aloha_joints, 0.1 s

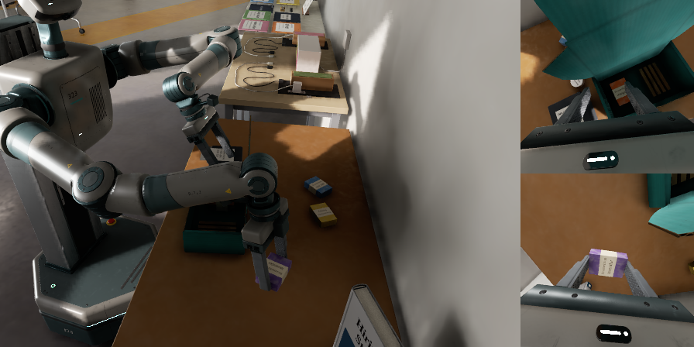R joints 86 25 -60 44 61 -96 -155, 851 -346 107, 20 -3 -98, 18 98 0, 80. L joints 105 13 -94 110 74 -91 97, 610 -27 144, 50 4 -86, 0 -100 -5, 82. Torso joints 570. Base. Camera 943 -899 787, -20 78 -59, 96 28 5
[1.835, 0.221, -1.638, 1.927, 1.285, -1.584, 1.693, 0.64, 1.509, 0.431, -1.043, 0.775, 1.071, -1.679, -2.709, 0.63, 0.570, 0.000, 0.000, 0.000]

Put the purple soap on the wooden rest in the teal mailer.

[1.875, 0.423, -1.570, 2.015, 1.389, -1.481, 1.210, 0.64, 1.538, 0.521, -1.019, 0.921, 1.091, -1.788, -2.640, 0.57, 0.570, 0.000, 0.000, 0.000]
